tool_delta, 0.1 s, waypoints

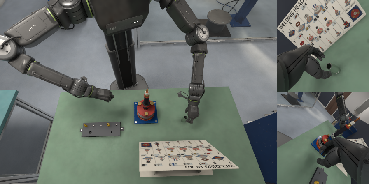R -201 733 344, 0 100 1, 99 0 12, 14, tips 13 26 104, 20 53 105, 5 52 105, -9 34 55, -18 33 50. L 285 842 262, 0 100 0, -2 0 100, 44, tips 13 -11 105, 20 -68 105, 5 -68 105, -8 -34 56, -18 -33 50. Base. Camera 936, -2 89 46, 100 2 0

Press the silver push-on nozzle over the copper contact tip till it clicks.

R500500500500499501499t500499499m500500500r500501499l501500500 L501501509501500501501t500500500i500500500m500500500r500500499l500500499 B499500500
